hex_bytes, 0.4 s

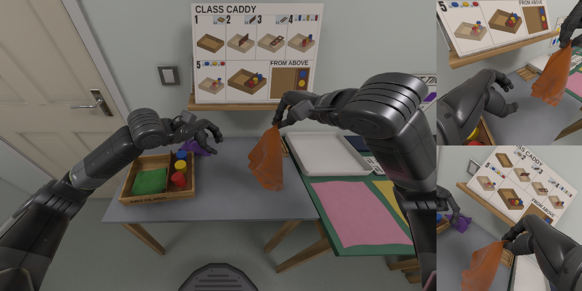R 172 254 356, -15 93 35, -16 -37 92, 0, tips 14 38 125, 25 48 125, 7 50 126, -10 43 56, -22 42 50. L -7 345 356, 58 82 -4, -25 14 -96, 34, tips 15 -22 124, 24 -71 125, 6 -72 126, -10 -40 66, -21 -39 60. Base. Head 0 42. Camera 611, 0 70 72, 100 0 0

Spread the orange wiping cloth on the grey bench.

800800800800800800FFF8008008008008008008008008008008008008008008007D180889780A8577B2A5C800800800800800800800800800800800800800800800800800800800800
